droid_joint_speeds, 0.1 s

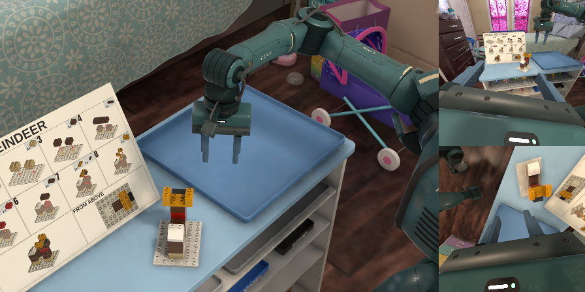R joints 104 40 -89 94 -78 99 -33, 478 -181 228, 0 0 -100, 100 -3 0, 49. L joints -34 50 48 130 129 -51 113, 360 292 266, 62 -78 -7, -77 -59 -24, 110. Torso joints 249. Base. Camera 482 741 1039, 0 -76 -65, -100 -1 2

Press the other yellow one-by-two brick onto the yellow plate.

[0.00, 0.02, 0.01, 0.03, 0.01, 0.01, 0.02, 0.36, 0.00, 0.00, 0.00, 0.00, 0.00, 0.00, 0.00, 0.00, 0.000, 0.000, 0.000, 0.00]
